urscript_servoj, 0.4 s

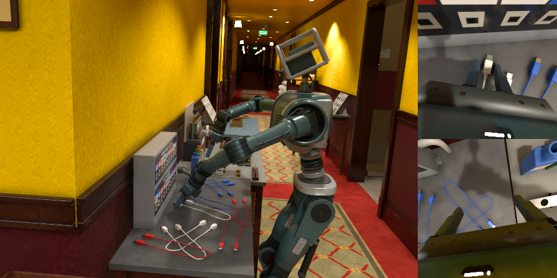R joints 85 64 -97 119 65 -71 59, 458 -266 158, 34 0 -94, 1 -100 1, 110. L joints 72 35 -108 92 37 -44 68, 545 127 17, 53 -17 -83, -31 -95 0, 30. Torso joints 444. Base. Camera 287 1739 645, 8 -98 -20, -99 -9 4
servoj([1.4811, 1.1136, -1.6912, 2.0696, 1.1383, -1.2319, 1.0332]) # right
rq_move(0) # right
servoj([1.2482, 0.6119, -1.8774, 1.6053, 0.6408, -0.7634, 1.1783]) # left
rq_move(186) # left
set_torso([0.444])
set_base([0.000, 0.000, 0.0000])

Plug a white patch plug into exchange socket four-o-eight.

servoj([1.2487, 0.6126, -1.8769, 1.6069, 0.6408, -0.7647, 1.1783]) # left
rq_move(255) # left
